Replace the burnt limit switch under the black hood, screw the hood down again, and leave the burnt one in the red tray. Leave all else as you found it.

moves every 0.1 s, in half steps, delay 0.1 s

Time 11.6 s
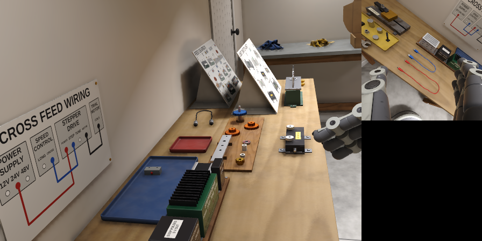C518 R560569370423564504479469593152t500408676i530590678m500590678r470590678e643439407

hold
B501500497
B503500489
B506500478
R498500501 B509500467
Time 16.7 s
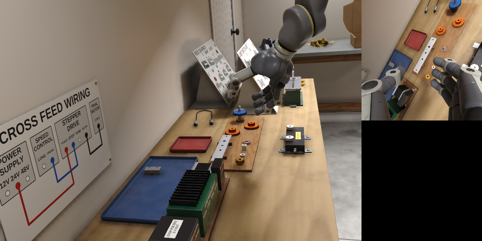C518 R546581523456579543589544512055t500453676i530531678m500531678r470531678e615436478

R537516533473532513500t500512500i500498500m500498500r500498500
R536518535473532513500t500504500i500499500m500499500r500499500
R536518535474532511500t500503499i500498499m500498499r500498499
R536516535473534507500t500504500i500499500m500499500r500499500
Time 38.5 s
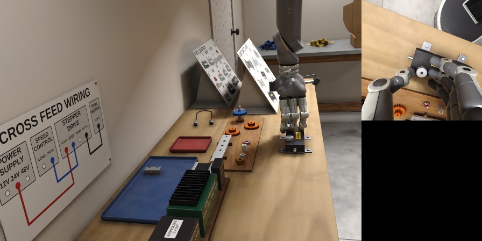C518 R585617561500600500499500400031t500472676i530527678m500526678r470527678e581468503

R500500500500494500500e493504496
R500500500500492500500t500505500i500495500m500495500r500495500e490506493
R500500500502488501500t500505500i500495500m500495500r500495500e493504494
R500500500502480501500t500502499i500499499m500498499r500499499
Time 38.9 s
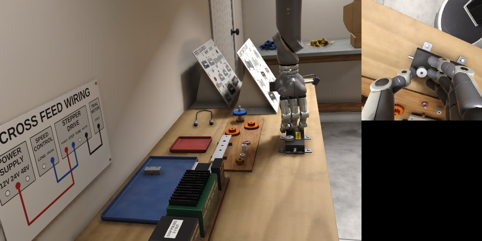C518 R585617561500600500506500400023t500476676i530521678m500522679r470521678e579469502

R500500500500468500500t500506498i500498499m500496499r500498499
R500500500500450500500t500510496i500497499m500494498r500497499
R500500500500434500500t500511496i500496499m500494498r500496499
R501500498500414500500t500511496i500496499m500492497r500496499
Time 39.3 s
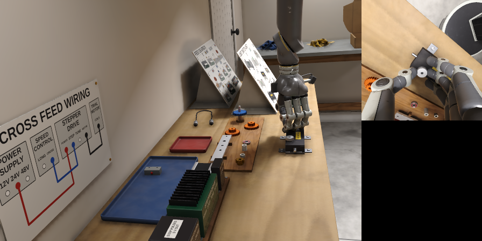C518 R585617561500600500541500409021t500478675i530518677m500522678r470518677e583467505

R501498498500400500500i500497499m500491497r500497499
R502498499500394500500
R502498499500392500500e548484530
R502498499500392500500
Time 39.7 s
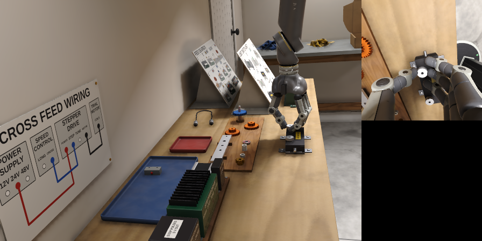C518 R584617561500600500594500466020t500479675i530515676m500522678r470515676e592464510

R502498501500394500500
R502498501500394500500
R502498501500392500500
R502498501500392500500
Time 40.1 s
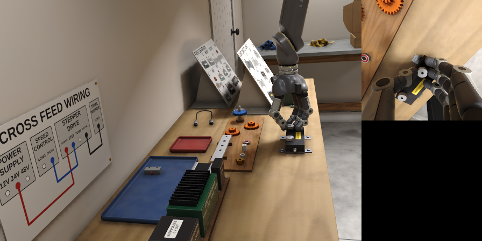C518 R584617561500600500589500546020t500479675i530515676m500522678r470515676e600462515

R502498501500394500500
R501498502498394499500
R501498502498392499500e546500527
R501500502499392502500
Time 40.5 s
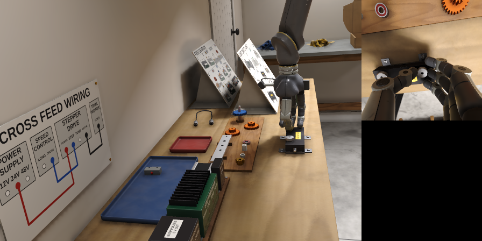C518 R584617560501600500526500597020t500479675i530515676m500522678r470515676e608461520

R501498502499394502500
R501498502500394500500
R499500504500394500500
R499498504500394500500
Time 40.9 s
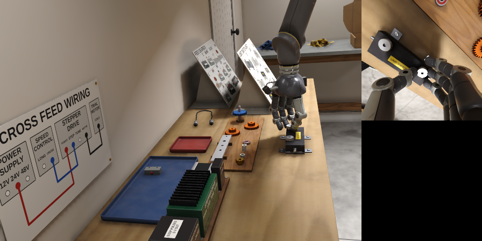C518 R585617561500600500447500585020t500479675i530515676m500522678r470515676e617462525

R499498504500392500500
R498500501500392500500t500510497m500490497
R498498501498392499500
R498498501498392499500
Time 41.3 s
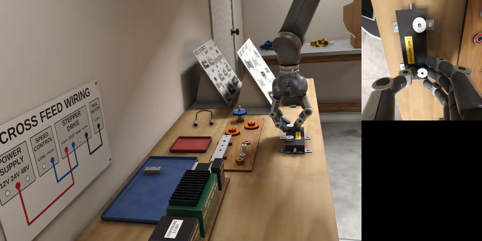C518 R585617561500600500402500518020t500479675i530515676m500522678r470515676e624463529

R498500501500394500500
R498500499499394502500
R498500499500394500500
R498500499500392500500
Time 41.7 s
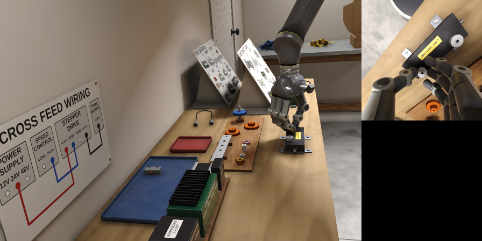C518 R585617561500600500420500441020t500479676i530515676m500522678r470515676e632466533

R499500498500392500500e538518519
R499500498500396500500
R499500498500398500500
R499500498500398500500
